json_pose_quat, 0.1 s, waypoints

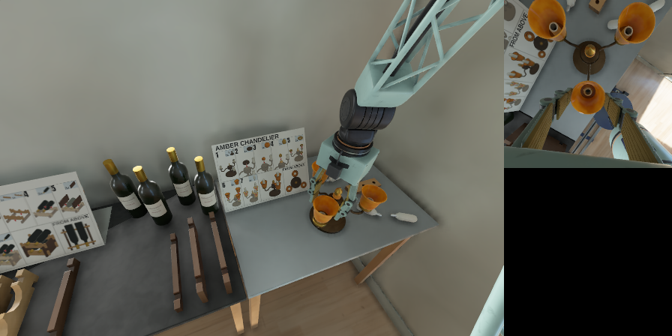R 525 114 220, -1 0 -100, -50 -86 0, 82. Base. Camera 59 233 780, 69 20 -69, 28 -96 0
{"arm": {"position": [0.525, 0.114, 0.220], "rotation": [0.000, 0.965, -0.261, -0.003], "gripper": 0.082}, "base": [0.000, 0.000, 0.000]}

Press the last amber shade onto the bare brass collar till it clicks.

{"arm": {"position": [0.525, 0.114, 0.202], "rotation": [0.000, 0.965, -0.261, -0.002], "gripper": 0.073}, "base": [0.000, 0.000, 0.001]}
